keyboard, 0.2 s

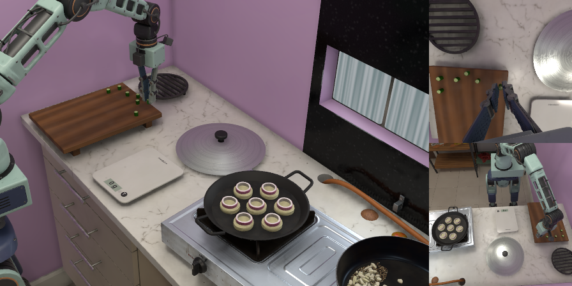R -192 991 1676, -1 100 0, 84 1 -55, 12. Base. Camera 1101, 1 57 82, 100 -2 0

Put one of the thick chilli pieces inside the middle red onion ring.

> d4 r27 s7 e2 x1
